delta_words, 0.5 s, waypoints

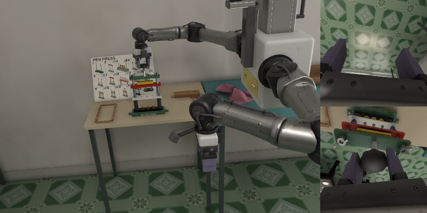R -141 563 1666, 0 100 0, 93 0 37, 46. L 99 580 784, 0 100 0, -2 0 100, 94. Base. Camera 1628, -4 45 89, 100 8 0

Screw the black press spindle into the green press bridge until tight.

R near 1 cw 65 close 10 L up 1
